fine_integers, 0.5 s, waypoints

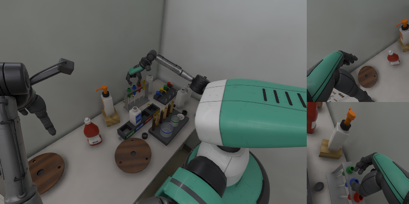R 674 -162 235, 1 -1 -100, 73 68 0, 26, tips 16 28 124, 24 70 125, 6 69 124, -10 40 65, -22 39 59. L 481 352 472, 0 -1 -100, -100 0 0, 96, tips 15 12 123, 21 -106 124, 4 -106 125, -13 -107 122, -28 -104 102. Base. Camera 97 348 800, 45 -57 -69, -74 -67 7
67380,-16201,23538,12547,28688,-89,2637,1570,2787,12350,2361,6966,12530,626,6882,12444,-987,3999,6483,-2152,3903,5900,48140,35189,47167,22161,-22173,77,9600,1504,1202,12308,2110,-10566,12423,398,-10620,12530,-1255,-10690,12154,-2815,-10437,10222,0,0,0

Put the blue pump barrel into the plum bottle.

69567,-17817,21874,15766,27193,-57,3318,1458,2287,12436,2359,7132,12578,626,7127,12524,-989,4004,6611,-2138,3904,6013,48149,35192,47160,22162,-22173,77,9600,1504,1202,12308,2110,-10567,12423,398,-10620,12530,-1255,-10691,12154,-2815,-10437,10222,7,7,1
